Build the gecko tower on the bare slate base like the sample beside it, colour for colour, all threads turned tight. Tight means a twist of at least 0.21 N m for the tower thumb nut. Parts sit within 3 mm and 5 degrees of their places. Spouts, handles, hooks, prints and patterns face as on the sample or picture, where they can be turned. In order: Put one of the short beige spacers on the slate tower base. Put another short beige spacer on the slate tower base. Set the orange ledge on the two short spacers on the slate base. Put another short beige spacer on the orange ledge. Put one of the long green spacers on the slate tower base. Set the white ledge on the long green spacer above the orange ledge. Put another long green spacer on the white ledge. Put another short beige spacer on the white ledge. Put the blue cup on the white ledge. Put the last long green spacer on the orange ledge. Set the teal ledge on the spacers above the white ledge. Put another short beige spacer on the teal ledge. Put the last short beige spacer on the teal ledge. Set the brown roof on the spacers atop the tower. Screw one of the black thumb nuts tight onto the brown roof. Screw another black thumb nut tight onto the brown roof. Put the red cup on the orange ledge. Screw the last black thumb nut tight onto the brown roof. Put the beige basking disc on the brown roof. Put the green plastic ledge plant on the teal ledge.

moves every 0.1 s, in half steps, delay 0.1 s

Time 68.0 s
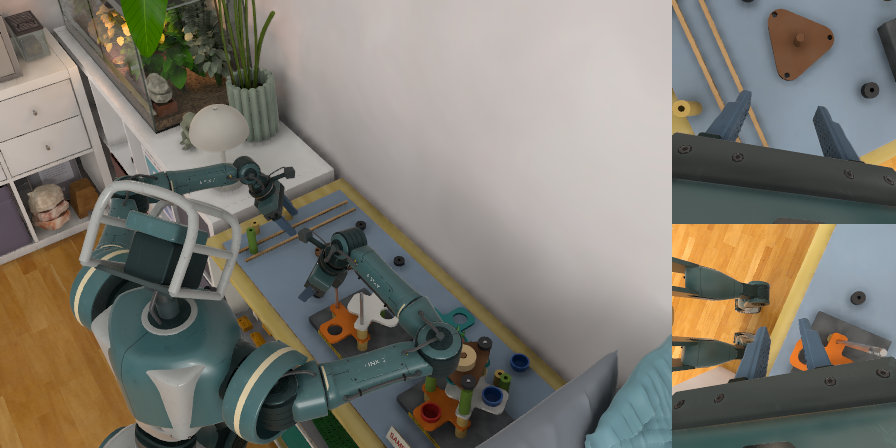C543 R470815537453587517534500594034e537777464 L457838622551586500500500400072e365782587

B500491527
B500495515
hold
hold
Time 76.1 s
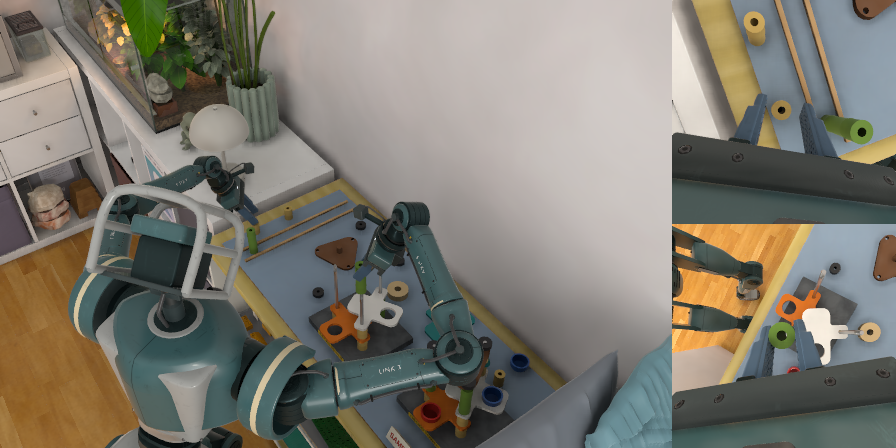C543 R501795531452587514528500596023e544771454 L429850643550586503507500400039e360790580

hold
R502504499 L500512500
R500510500 L500526500
R500514500 L500534500
R500514500 L500534500
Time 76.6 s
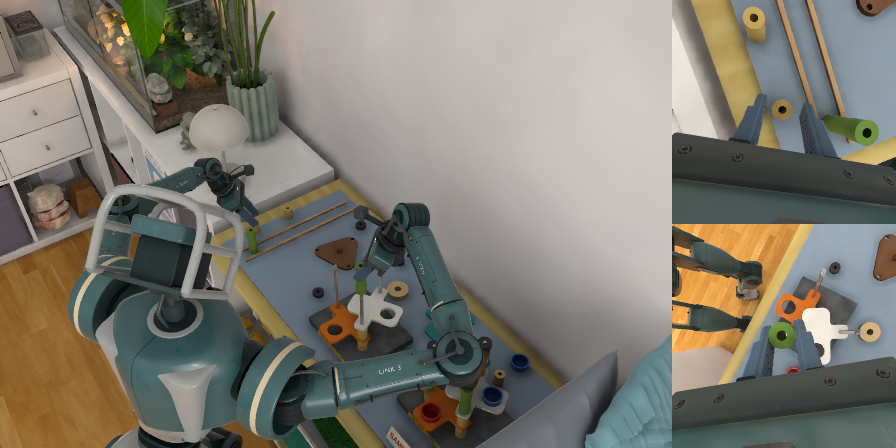C543 R501795531453587514528500596023e544771454 L429852643550586503507500400039e360791580

R500512500 L500530500
R500510500 L500526500
R500506500 L500514500
L500504500
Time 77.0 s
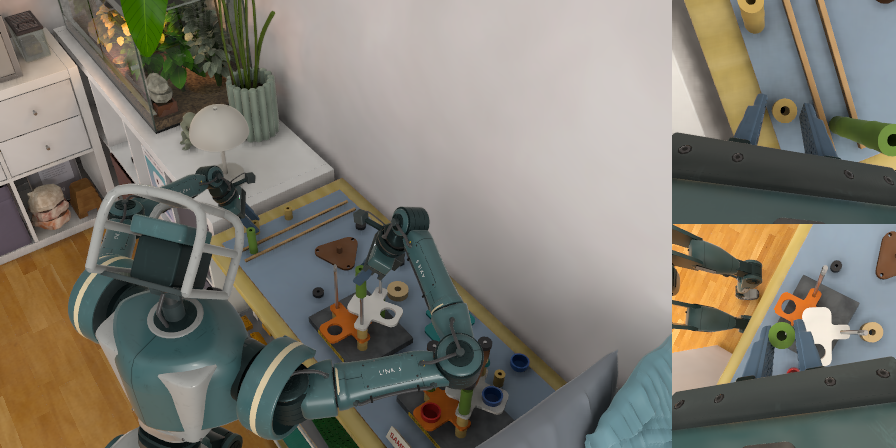C543 R501798531452587514528500596023e544772454 L429859643550586503507500400039e362795579

hold
hold
R500522500 L500502500502500499495
R500546500
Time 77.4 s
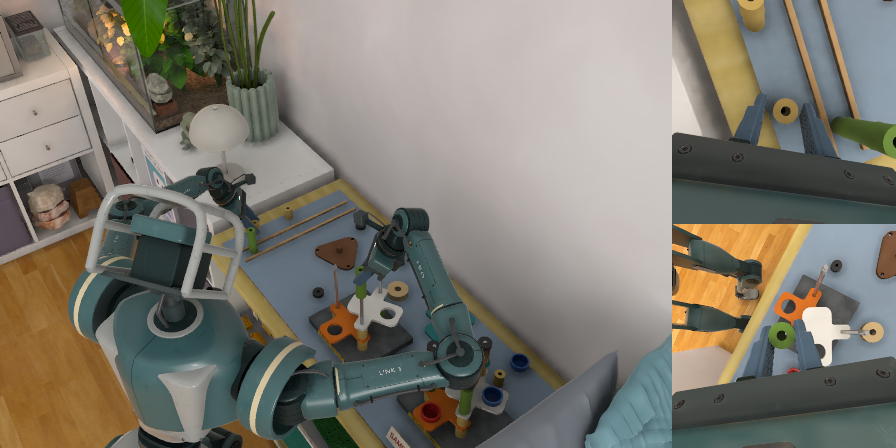C543 R501799531453587514528500596023e544772453 L429859643550586504507500400039e362795579

R502562499
R500568500 L500500500498500501495
R500572500
R500570500 L500500500499500498495
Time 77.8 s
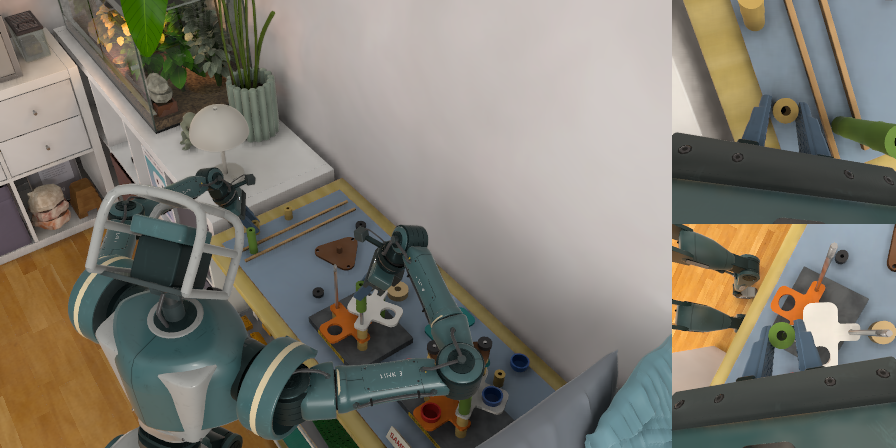C543 R501812531452587514528500596023e545777452 L429860643550586504507500400029e362795579

R500556500 L500500500
R500540500500502500511 L500500500500500500495
R500522500
hold
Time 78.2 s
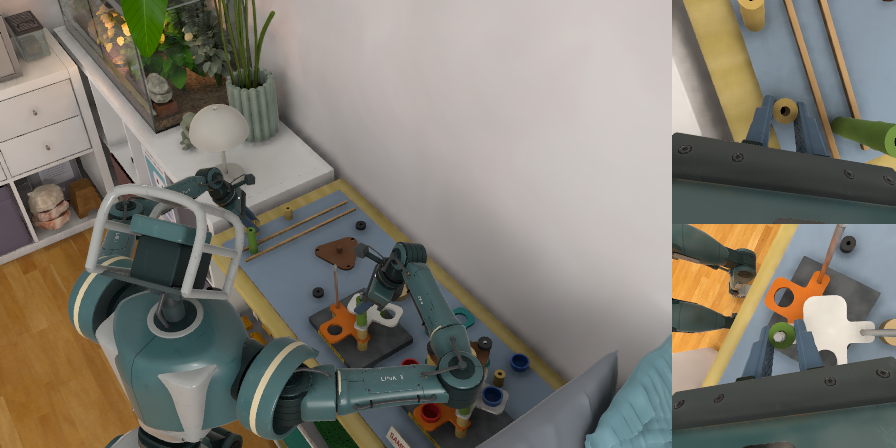C543 R502823531453587514529500596028e545782451 L429860643551586503507500400024e362795579

R500500500
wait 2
R516492497 L506476494
R532486493499500498500e501490491 L514452486
R547490494499500496500e502484493 L530432470
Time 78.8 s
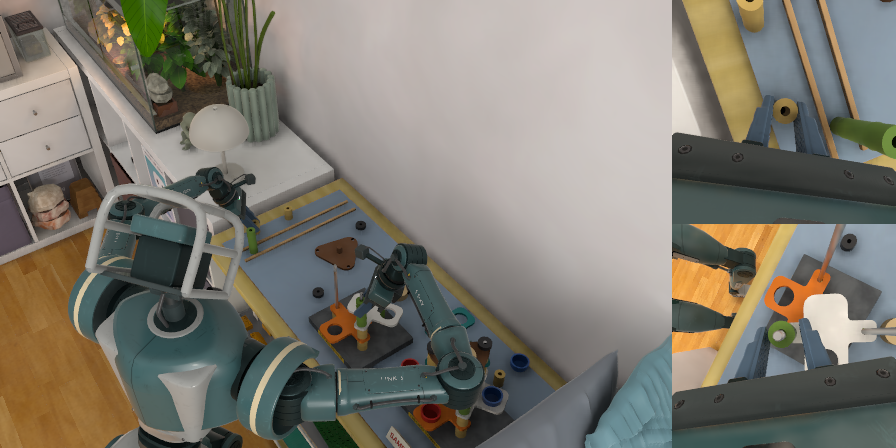C543 R503823531453587514529500596034e545782450 L430858642551586503507500400024e362794579

R558500501497502491525e501490497 L544426455e480456505
R575510510495504485500e500494506 L553424445
R590520515493504481500 L556428442
R598528521493504479500 L558436437
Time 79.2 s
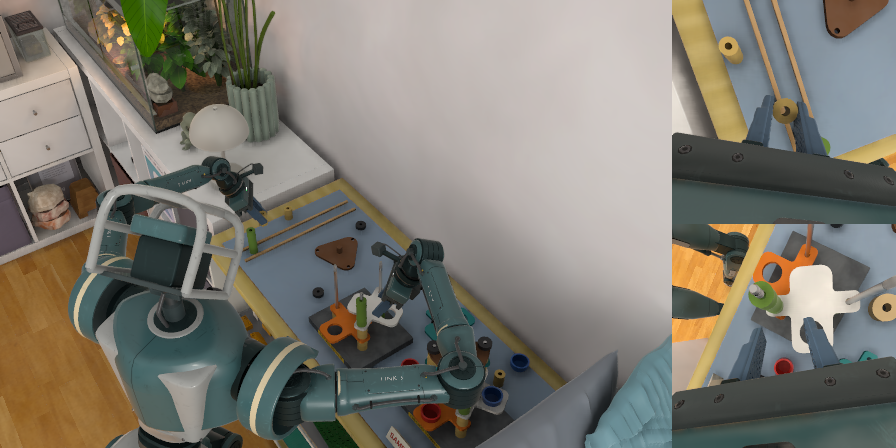C543 R515823531458590513530500595048e545780450 L438843634551586504507501400024e357785580

R599530522493504479500 L564438435
R598532519493506479500 L566444434
R596534515493506479500 L567450432
R598536508492504477500 L570454429
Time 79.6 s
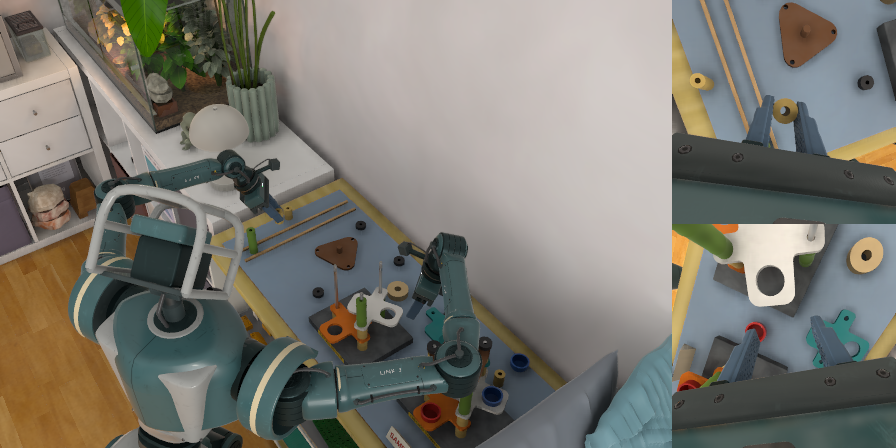C543 R536829535472596509533501594059e544780456 L451830620550586504507500400024e359779581

R599536499492504477500 L570458429
R600536490492506477500 L572462428e545472501
R597536481495506479500 L572466428e551470499
R596536471493504479500 L573466425
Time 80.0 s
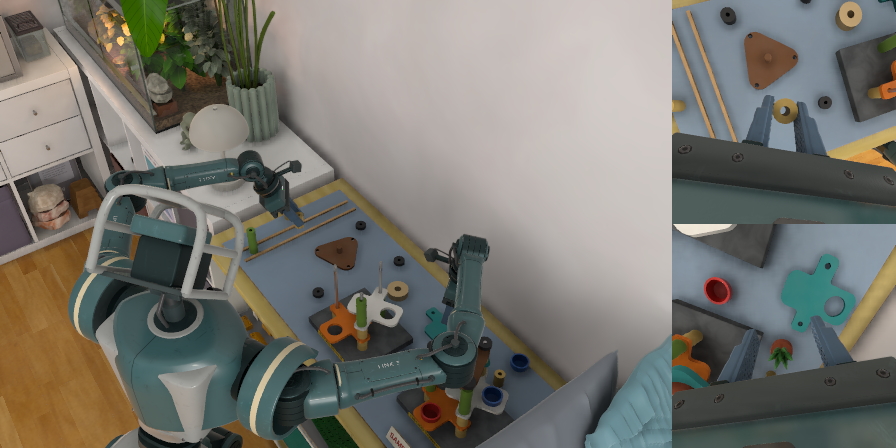C543 R557836535487599504537501593059e543781461 L466821605550586504507500400024e367773581

R593534463492504477500 L572468426
R590532460492506477500 L573468425
R590532454491506480500 L573470425
R587536451491506480500 L573470425
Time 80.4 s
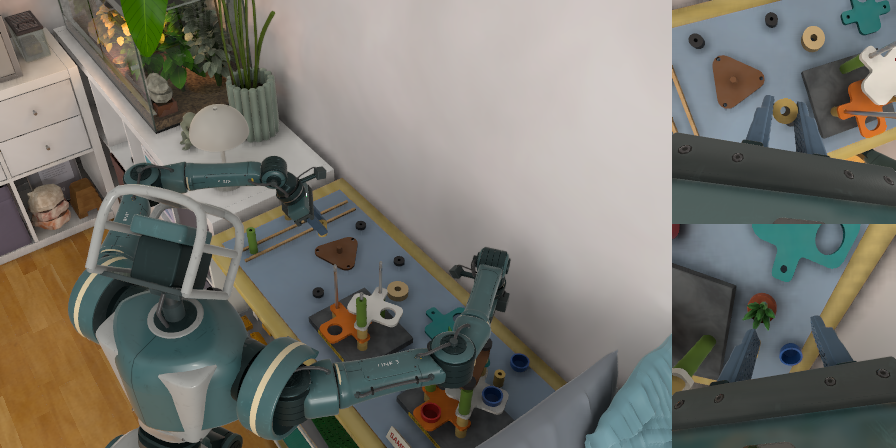C543 R577843528503600498541500591059e543782462 L482814589550586503507500400024e380768580

R582536454491504480500 L573470425
R566534464492504484500 L573468425
R545532476493502487500 L573470425e575470465
R521520488 L572470428e575474461
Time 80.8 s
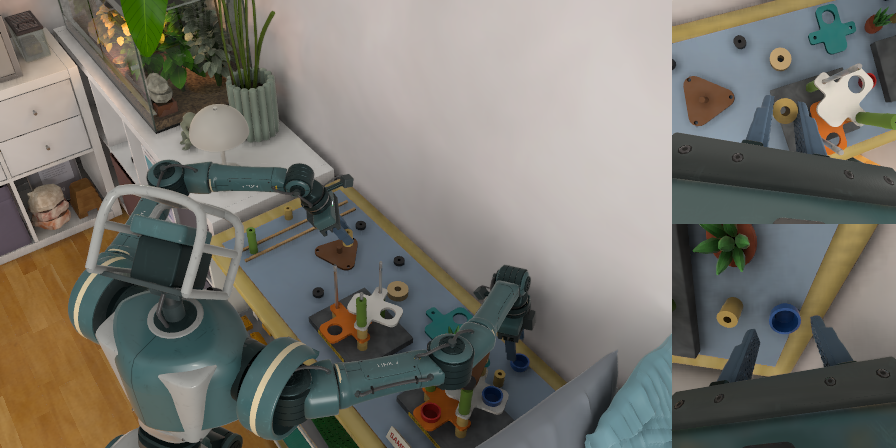C543 R594851519515598491544501590059e542785463 L498807573550586503507500400024e396763576

L568474429e572480458
L556488442
L542500458
L522502478
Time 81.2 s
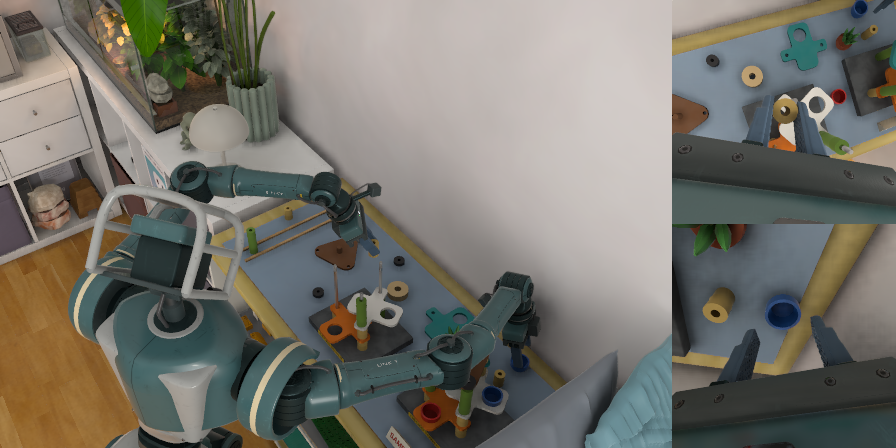C543 R597853517518598490544501590059e542786464 L512803558550587503507500400024e411759567

hold
hold
hold
R500518500 L501506502
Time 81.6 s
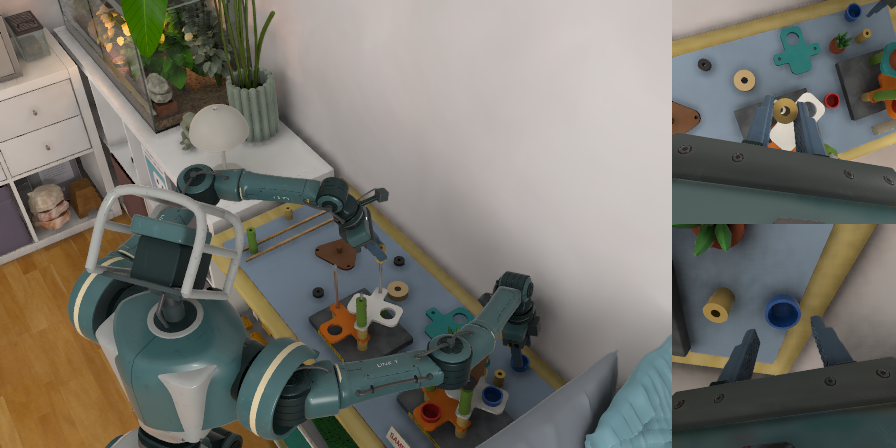C543 R597853517518598490544501590059e542786464 L515803556550586503507500400024e414759565

R500532500 L501510502
R500538500 L500514500
R500532500 L500514500
R498520501 L500514500
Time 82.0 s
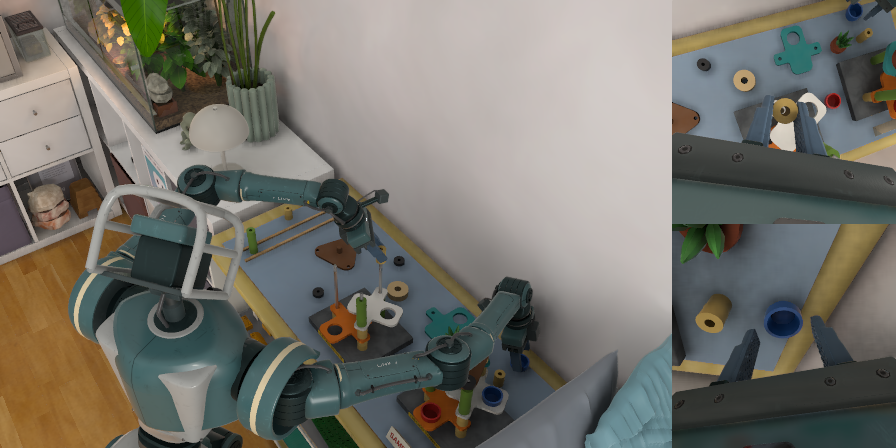C543 R597859517518598490544501590059e542789465 L515805556550586503507500400024e414760566

L500512500
R500500500
hold
hold
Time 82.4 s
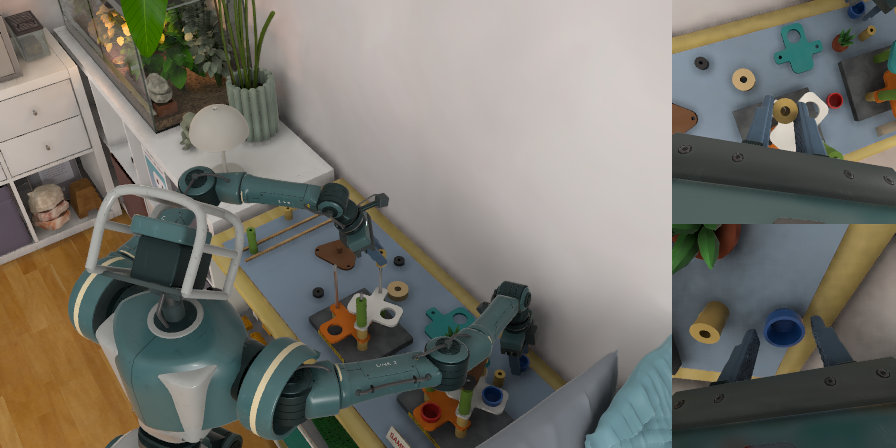C543 R597861517518598490544501590059e541790465 L515807556550586503507500400024e414761566

hold
L500522500
L500546500
L500562500
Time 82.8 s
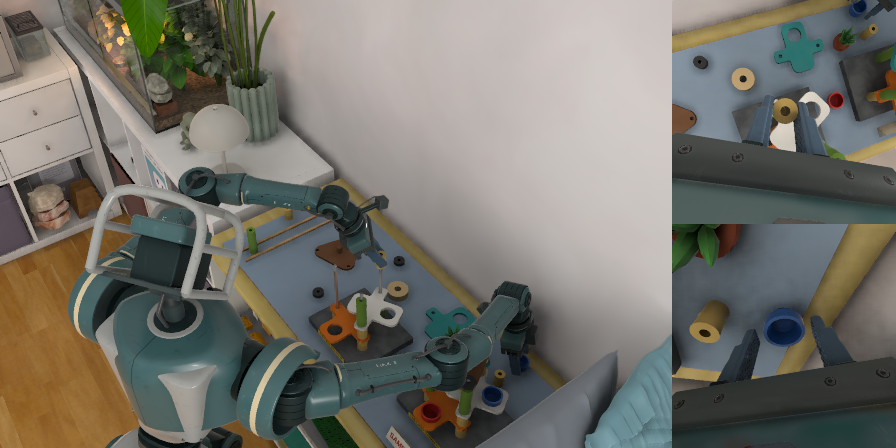C543 R597861517518598490544501590059e541790466 L515810556550586503507500400024e414761566

L500568500
L500572500
L500570500
L500558500
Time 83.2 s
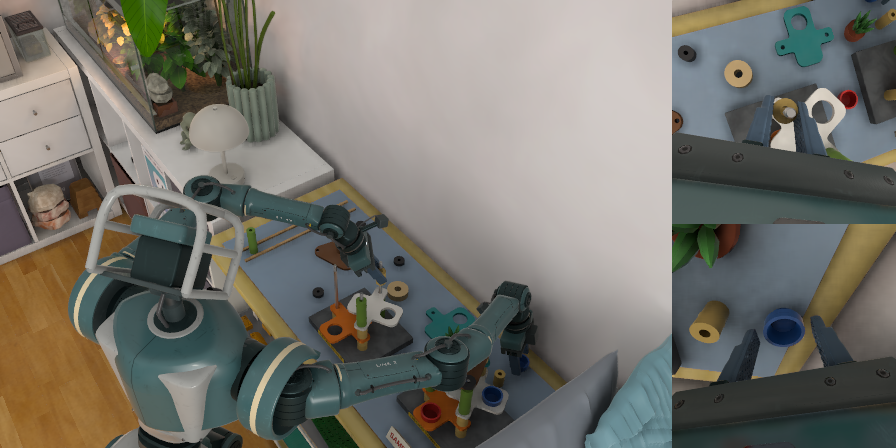C543 R597861517518598490544501590059e541790466 L515825556550586503507500400024e415768567

L500542500
L500520500
hold
hold
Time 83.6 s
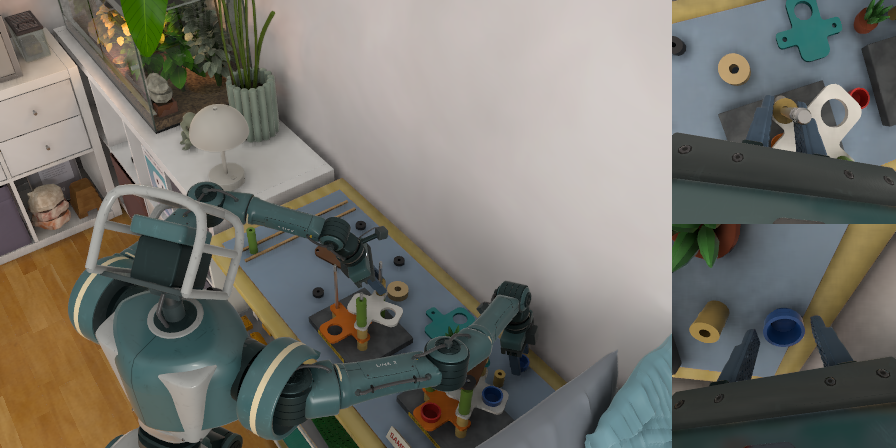C543 R597861517518598490544501590059e541790466 L515832556550586503507500400024e416773567

R500502500502500499497 L500502500500500500510
hold
R500502500
R501502502500500500497
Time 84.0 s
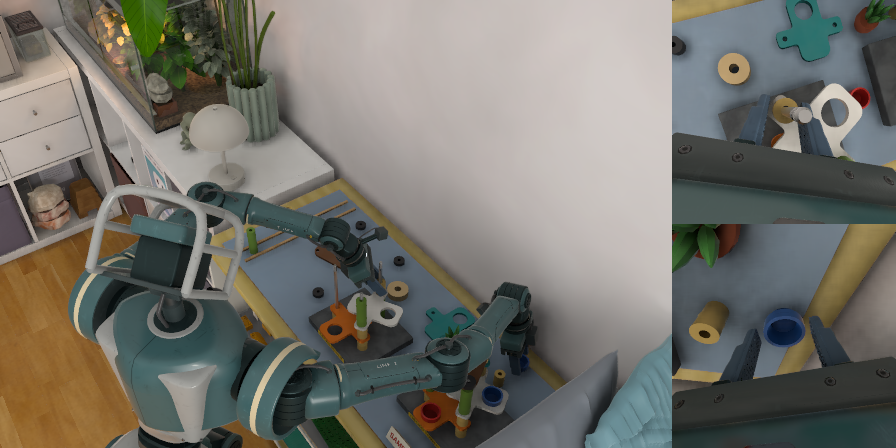C543 R597861517519598491544500590056e541790465 L515832556550586503507500400034e415773567

L500498500
R500500500500500500497
hold
R500498500500502500497
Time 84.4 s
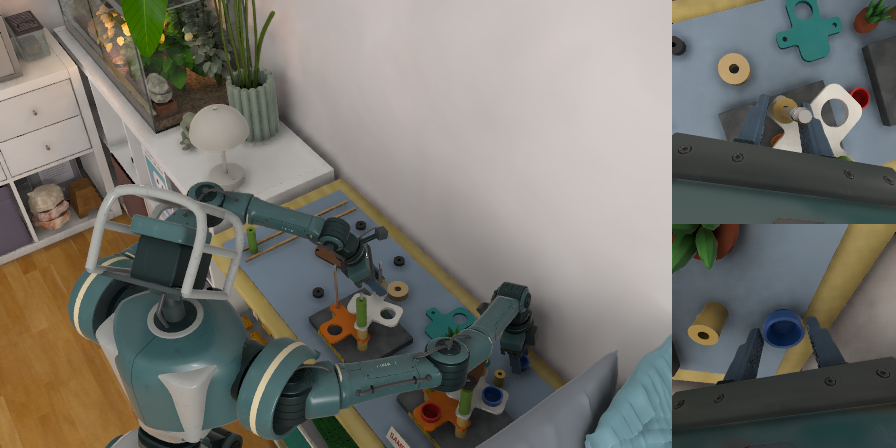C543 R597862517519598491544500590050e541790465 L515832556550586503507500400034e415773567

hold
R500500500500500500497
hold
R500500500500500500497
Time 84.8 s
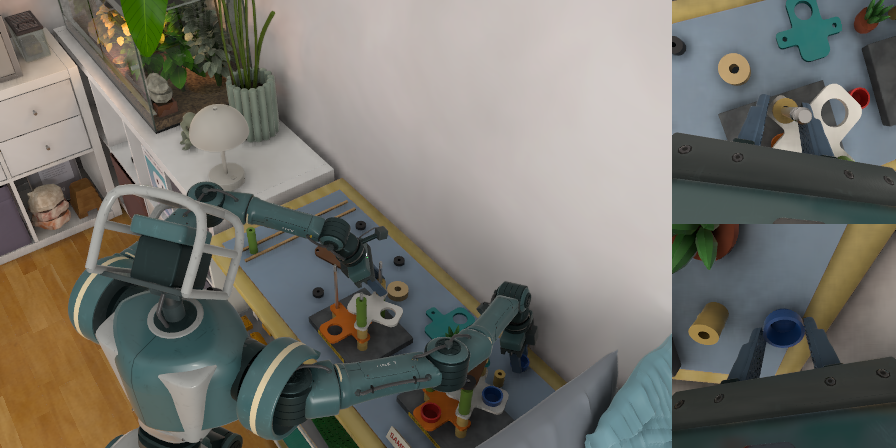C543 R597861517519598491545500589044e541790465 L515832556550586503507500400034e415773567

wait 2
R496478501500502500500 L491486499
R488454502500508500500 L483470500
R472434505500518500500 L478456499
R459426510500526500500e508456487 L477450500
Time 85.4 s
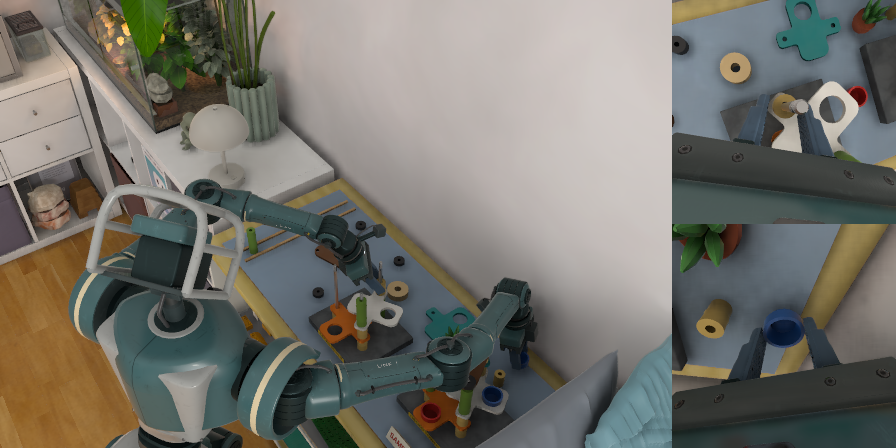C543 R596857518518598490547500588044e542788464 L514829556550586503507500400034e414771568

R448420514500530500500e507456491 L472448512
R440420517500532500500 L464454523500500500505
R430432518498532501500 L447476542
R423442521499532503500 L433496555
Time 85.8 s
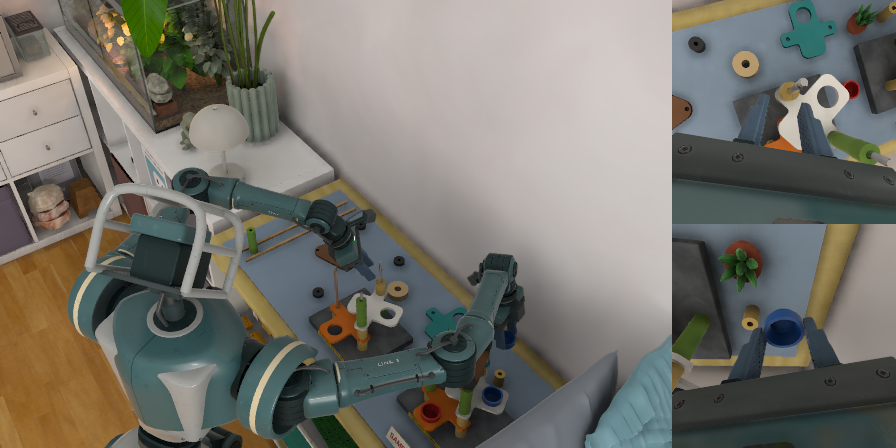C543 R585840520517598487564499576044e543779460 L507819558551586504507500400034e407765571

R412456522501534502500 L426512562
R407468524500534500500 L428516561
R405478525500534500500 L426518562
R404486527500532500500 L424520563
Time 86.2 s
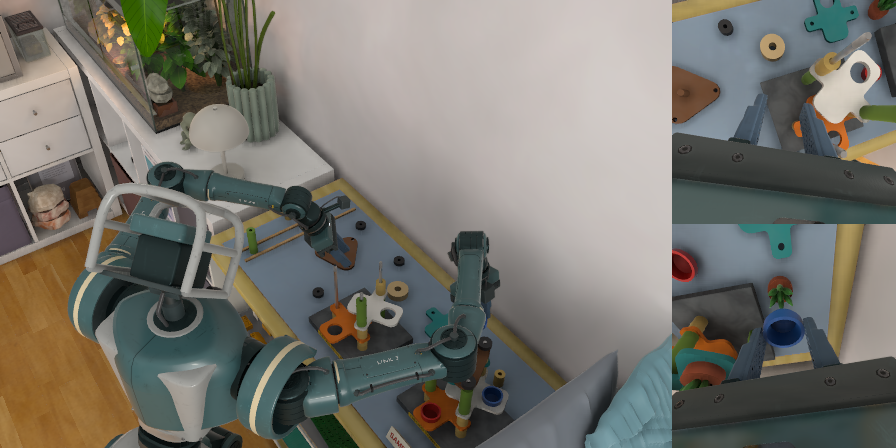C543 R567830525513598483581500559044e543775461 L492819570551586504507500400039e391766578

R403492526499532503500 L423522563
R401496526499534503500 L423520565
R403500526500534500500e490496531 L423520565e429510504
R401502526500532500500 L423520565
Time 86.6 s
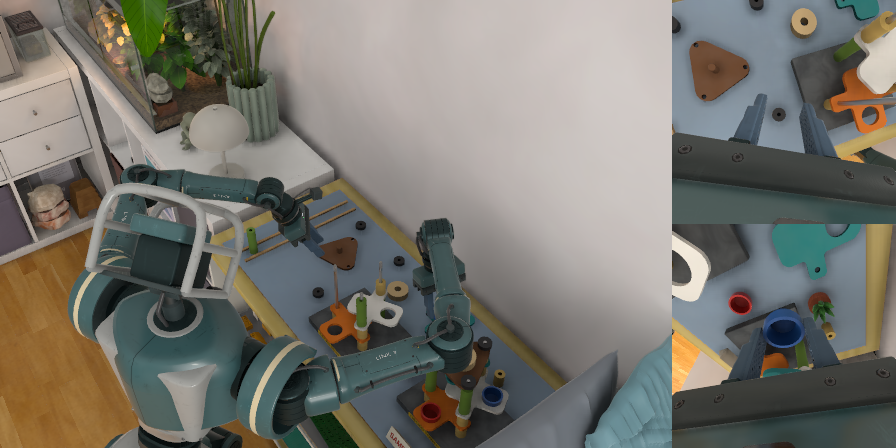C543 R546828530508598480593500537044e542775466 L476823584551586503507500400039e374770581

R401502526500532500500 L423520565
R407506524500532500500 L421522566
R426514519500526500500 L421522566
R450516513501518502500 L423520565
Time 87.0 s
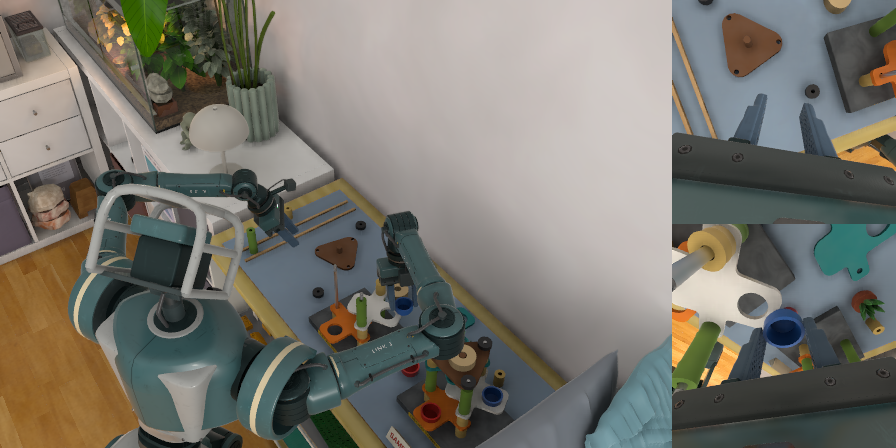C543 R525829536504598479599499515044e539775474 L459828598551586503506500400039e359774580

R475512507501510502500 L423520565
L423522565
L424524563
R500500500 L428526561e470508492
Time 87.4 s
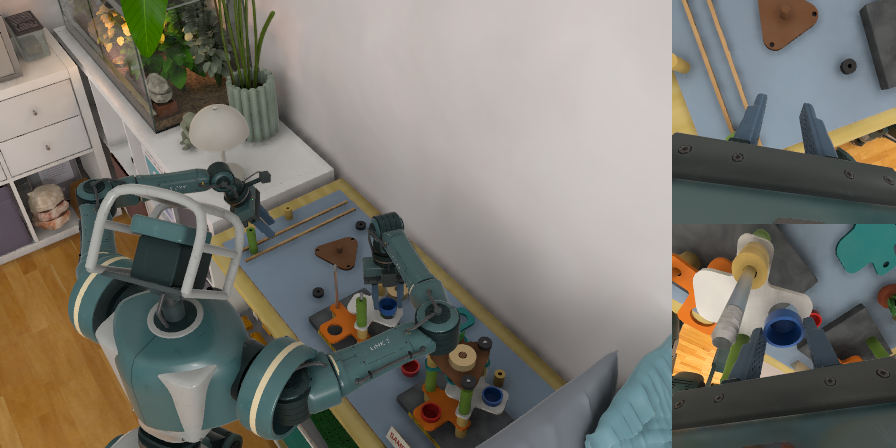C543 R518831538502598479600499506044e538777477 L442832611551586503506500400039e347778578

L443526548
L459526534
L479518518
L494506506
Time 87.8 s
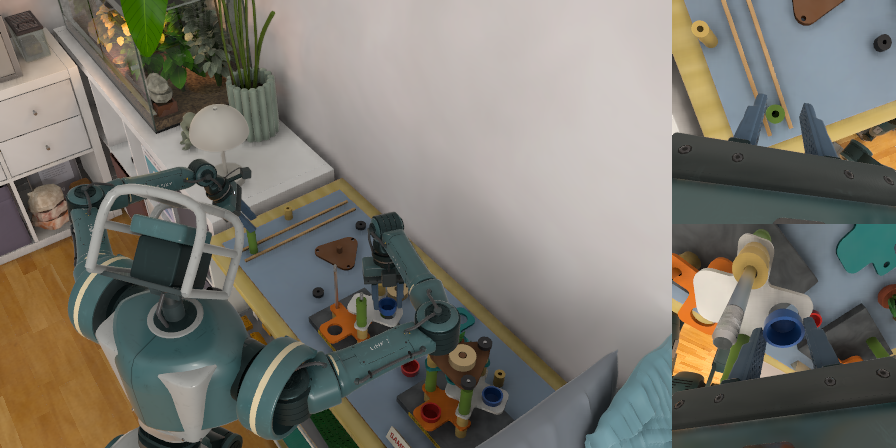C543 R518831538502598479600500506044e538777477 L430838622551586503506500400039e343780576

hold
hold
R502504499 L502514499
R503508501 L502528499
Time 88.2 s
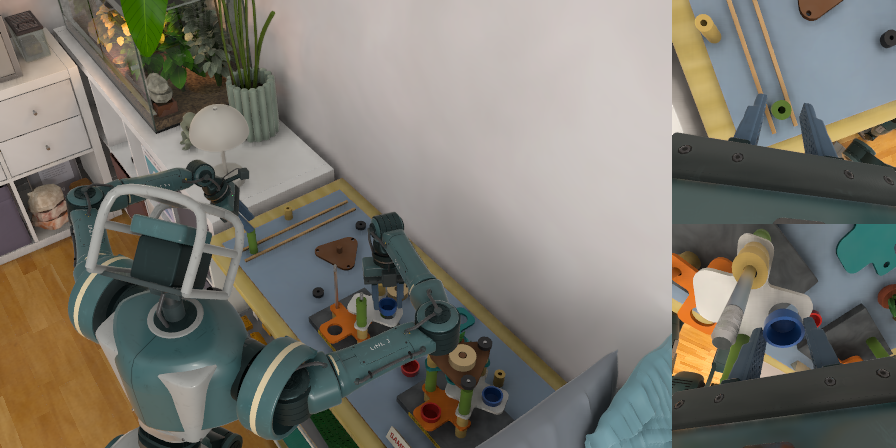C543 R518831538502598479600500506044e538777477 L429839622551586503507500400039e342780576

R503514501 L500538500
R500514500 L500538500
R499512498 L499536498
R500512500 L500530500
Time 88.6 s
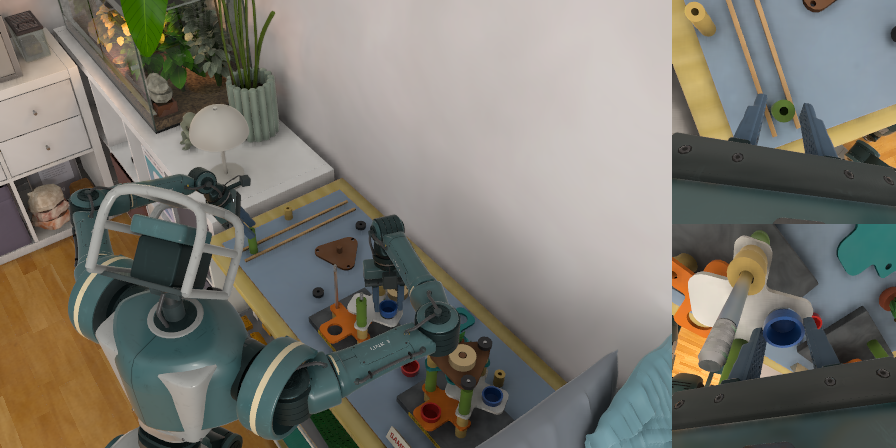C543 R519833538502598479600500506044e538778477 L429846622551586503507500400039e343783576

R500512500 L500518500
R500510500
hold
R500502500
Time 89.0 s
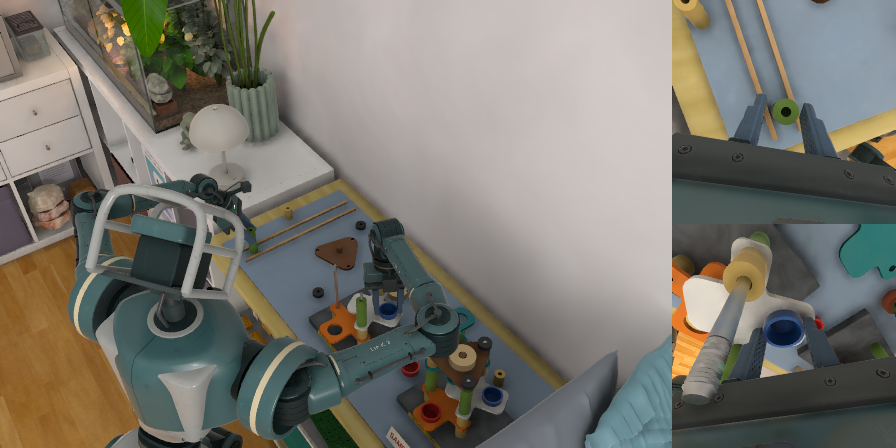C543 R519836538502598479600500506044e538779477 L429850622551586504507500400039e344785577

hold
hold
R500500500500500500510 L500502500501500502495
hold
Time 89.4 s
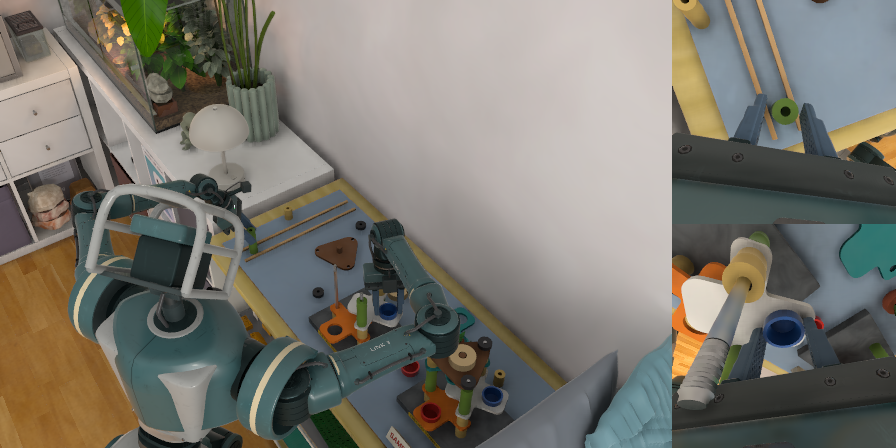C543 R519836538502598479600500506044e538779477 L429850622551586504507500400039e344785577

L500502500500500500495
L500500500500500500495
L500500500500500500495
L500500500500500500495
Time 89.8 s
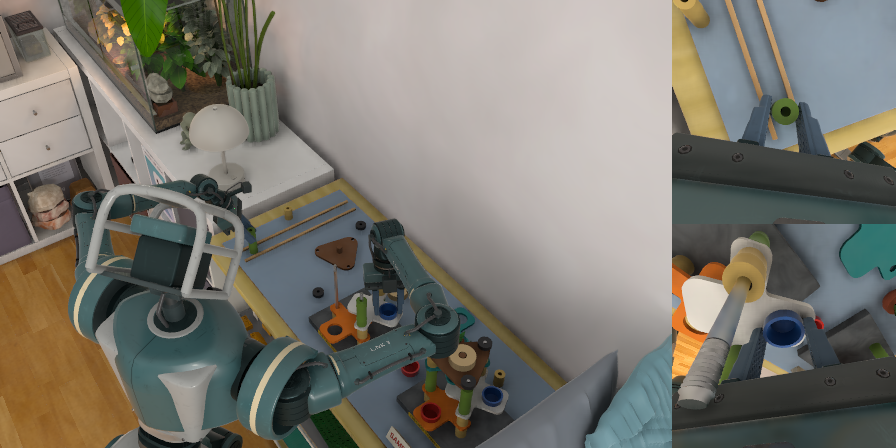C543 R519836538502598479600500506044e538779477 L429850622550586504507500400029e344785577

L500500500500500500495
hold
hold
L500500500500500500495
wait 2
R503484501500494500500 L503484497
R508470504500486500500 L509466490
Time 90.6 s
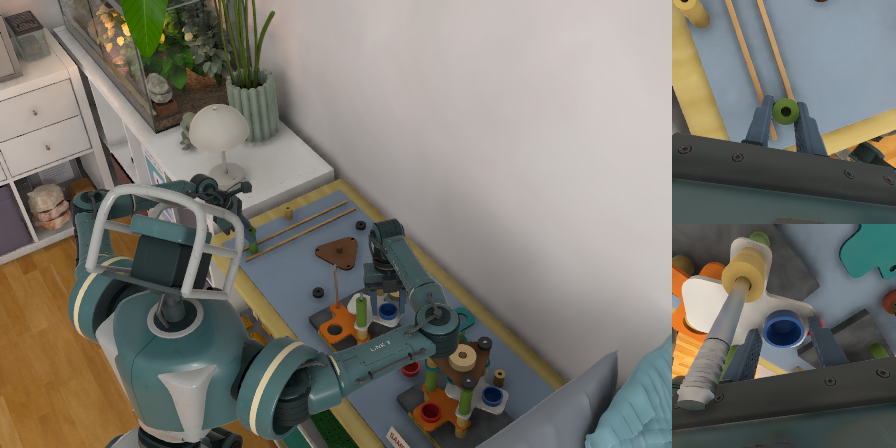C543 R519836538502598479600500506054e538779477 L429850622550586504507500400024e344785577

R517466507500476500500 L526450472
R524472508500468500500 L542444451
R529476509500464500500 L553442439
R531480510500462500523 L557442433
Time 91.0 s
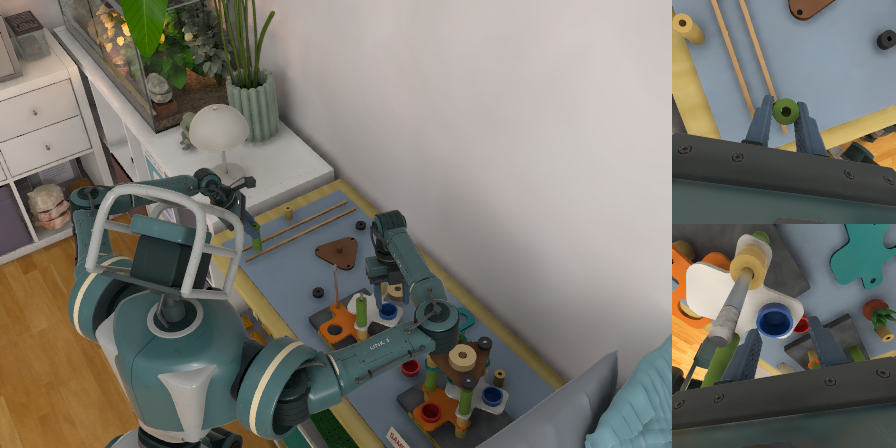C543 R522830539505598480597500522054e537776477 L434841617550586504507501400024e344781577

R534486511500462500500 L558442431e526466508
R536494511500464500500 L558444431
R536504511500464500500 L558444431
R536510513500462500500 L558446431
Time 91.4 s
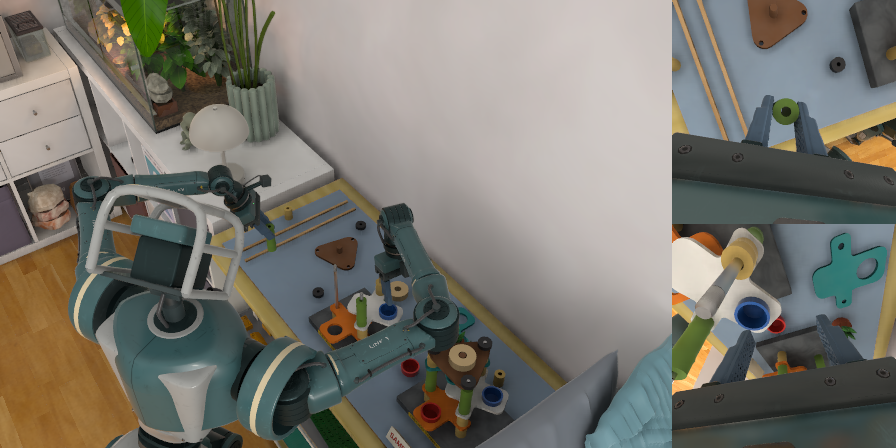C543 R529827541510598481588500548075e537774478 L447829602550586504507501400024e348774578

R534516513500462500500 L559446433
R534518511500464500500 L559446433
R534518511502464499500 L560444430
R532518512502462499500 L560446430e559460500
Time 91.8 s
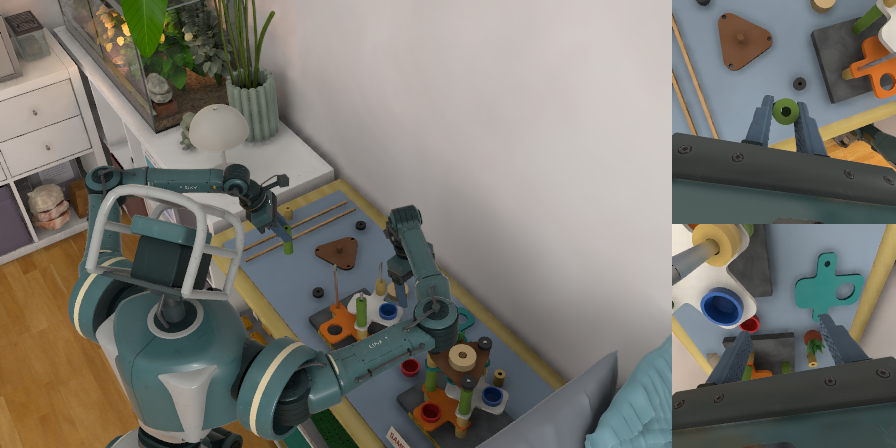C543 R536829544514598484571501570077e537775478 L459817587550587504507501400024e358768580

R531520510499462498500 L559444433e558456497
R531522510500464500500 L558446431e563458493
R529524511500464500500 L558446431
R529524511500464500500 L559448433
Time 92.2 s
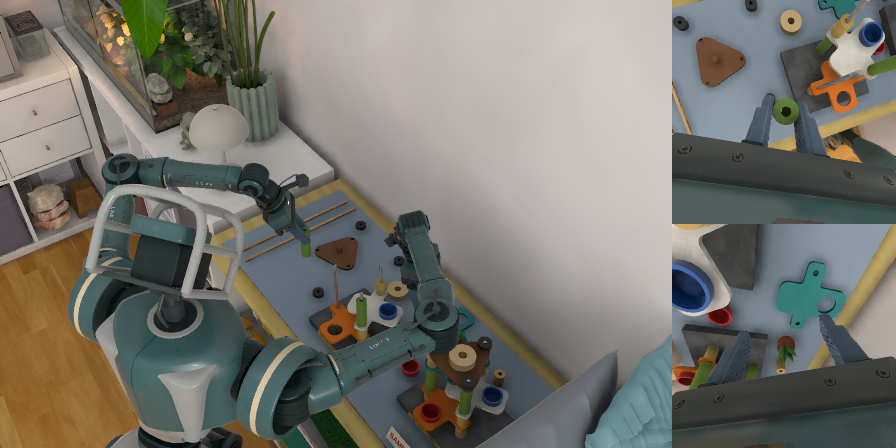C543 R543834546518598489549500587077e537777477 L472805573550587504507501400024e371759579

R529524511500462500500 L556450436
R529522511502462499500 L551458440
R529524509502464499500 L542472449
R527524510500464500500 L532486463
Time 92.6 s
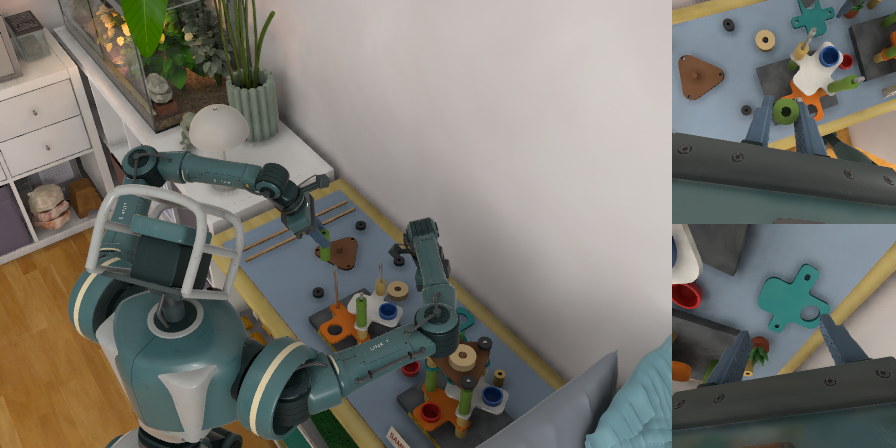C543 R550839549520598495524500597077e538779477 L484795559550587504507501400024e385752576

R527524512500462500500 L519496481
R527524512500462500500
R529526509500464500500 L500500500
R527526510500464500500
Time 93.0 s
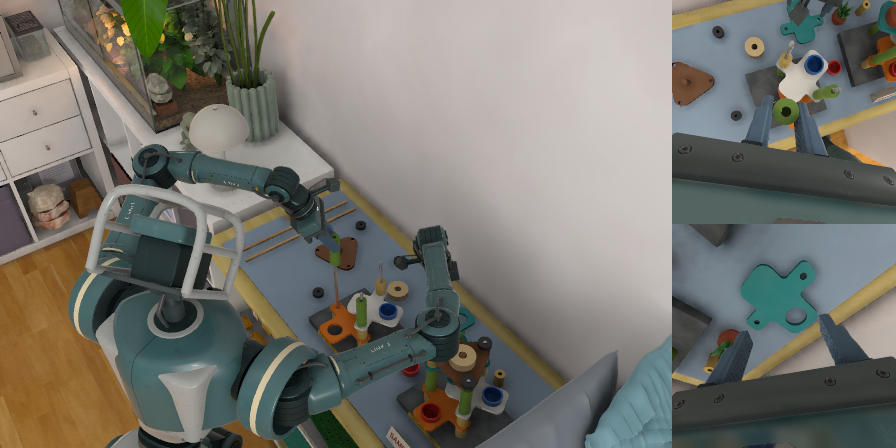C543 R556844551521598500496500600077e538782476 L488793554550587504507501400024e390750574

R527524512500462500500
R527526510500462500500
R527526510502464499500
R525526510502464499500
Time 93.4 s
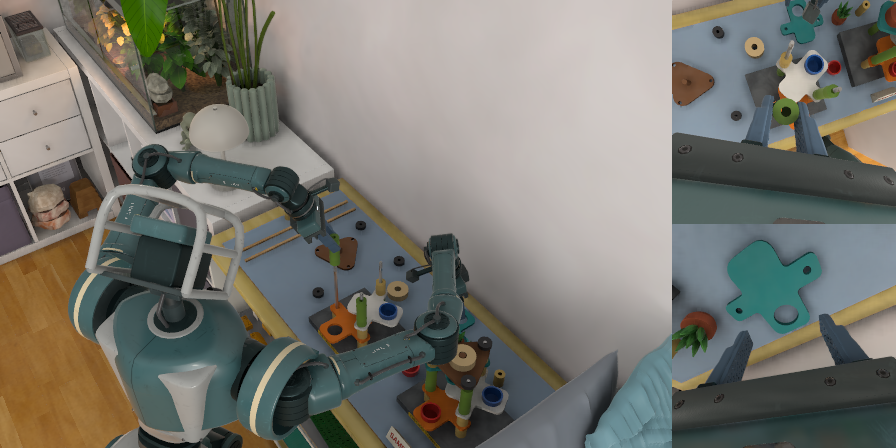C543 R562850553519598506469501595077e537785477 L488793554550587504507501400024e390751574

R520528508500466500500
R517528505500472500500
R510518503500484500500
hold
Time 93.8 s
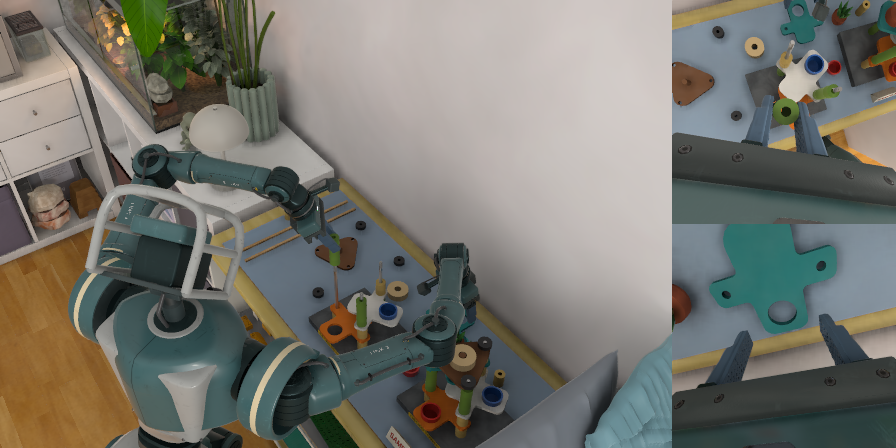C543 R566856555517598511447500585077e537788478 L488793554550587504507501400024e390751574

hold
hold
R500516500 L500504500
R500532500 L500508500
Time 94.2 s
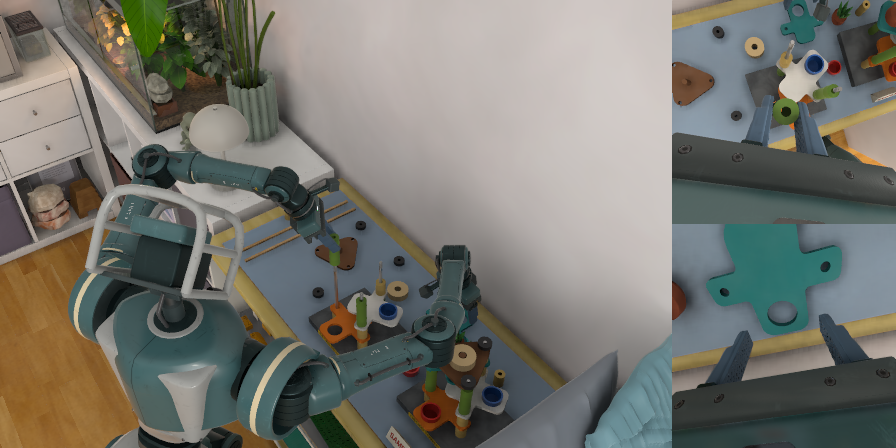C543 R566856555517598511445500584077e536788478 L488793554550587504507501400024e390751574

R498538501 L500514500
R500532500 L500514500
R500520500 L500514500
L500510500
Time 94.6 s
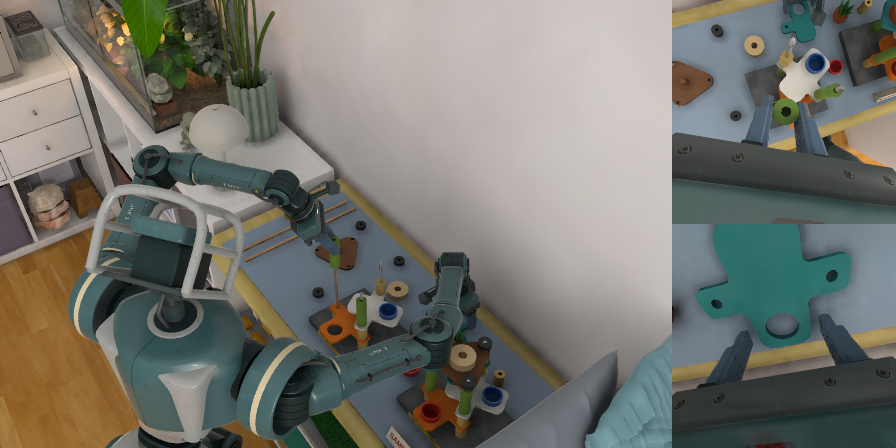C543 R566863555517598511445500584077e535792479 L488796554550587504507501400024e390752574

L500506500
hold
hold
hold
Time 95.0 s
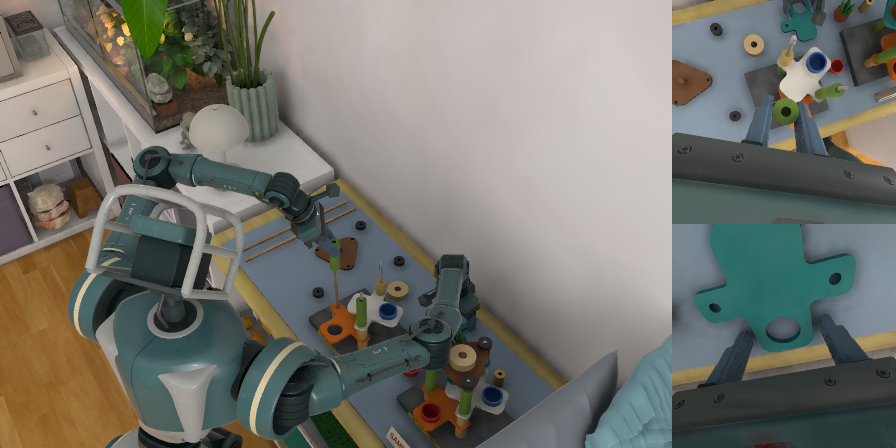C543 R566864555517598511445500584077e535792480 L488797554550587504507501400024e390752574

R500500500500500500495 L500524500
L500550500e502516506
R500502500500500500495 L500570500e503522508
L500576500
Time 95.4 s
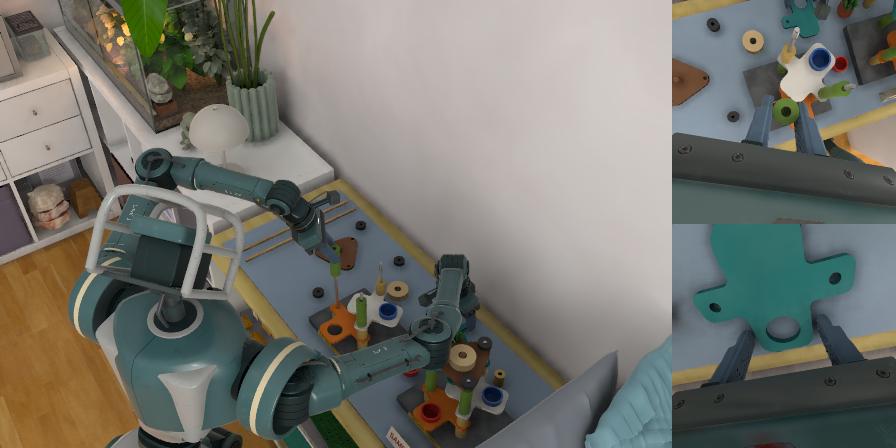C543 R566864555517598511445500584067e535792480 L488804554550587504507501400024e390754575

R500500500500500500495 L500578500
L500578500
R500500500500500500495 L500578500
L498576501
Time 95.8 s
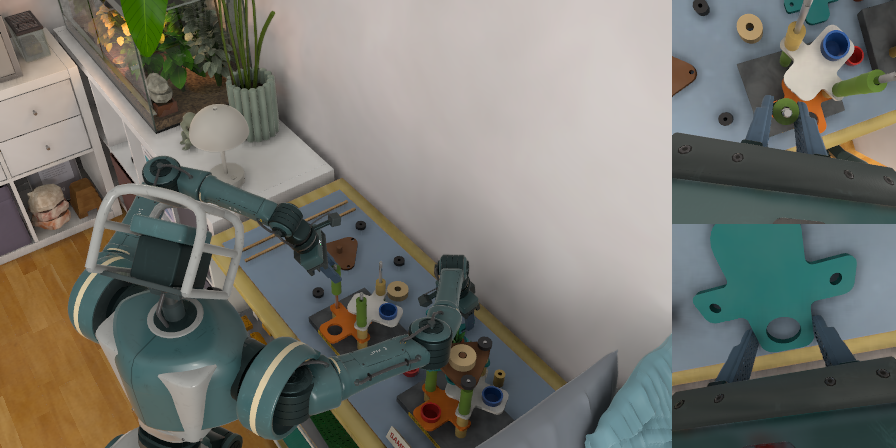C543 R566864555517598511445500584062e535792480 L488821554550587504507501400024e392761577

L498564501
L500548500500500500510
L500526500
hold
